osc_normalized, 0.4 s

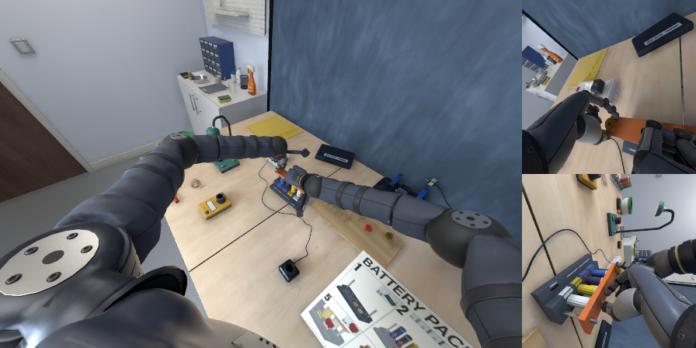R 647 145 114, 67 -7 -74, 12 99 1, 2, tips 15 34 124, 16 59 125, 6 44 74, -10 40 66, -21 39 59. L 688 244 116, 0 0 -100, -96 -29 0, 3, tips -1 -34 124, 31 -59 125, 7 -45 70, -10 -42 62, -22 -40 56. Base. Head 29 46. Camera 119 38 687, 61 33 -71, 48 -88 0

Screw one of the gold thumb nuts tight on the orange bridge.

[0.000, 0.000, 0.000, 0.000, 0.000, 0.000, 0.94, 0.000, 0.000, 0.000, 0.000, 0.000, 0.000, 0.000, 0.000, 0.000, 0.000, 0.000, 0.000, 0.000, 0.000, 0.000, 0.000, 0.000, 0.000, 0.000, 0.000, 0.000, 0.66, 0.111, 0.041, 0.002, -0.104, -0.038, 0.002, 0.000, 0.000, 0.000, 0.000, 0.000, 0.000, 0.000, 0.000, 0.000, 0.000, 0.000, 0.000, 0.000, 0.000]
